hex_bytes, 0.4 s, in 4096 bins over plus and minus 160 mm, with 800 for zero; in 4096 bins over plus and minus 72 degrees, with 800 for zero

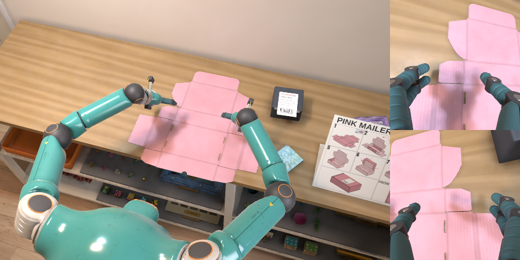R 126 1371 907, -2 85 52, 94 19 -28, 119, tips 0 -68 146, 12 67 147, -12 67 147. L -185 1365 1003, 31 84 44, 94 -20 -28, 85, tips 0 52 146, 12 -50 147, -12 -50 147. Base. Camera 1459, -3 84 54, 100 4 0

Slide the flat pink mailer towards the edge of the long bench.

70A828A488008008000EB80080080080080080080080080070A74DA39800800800538800800800800800800800800800800800800
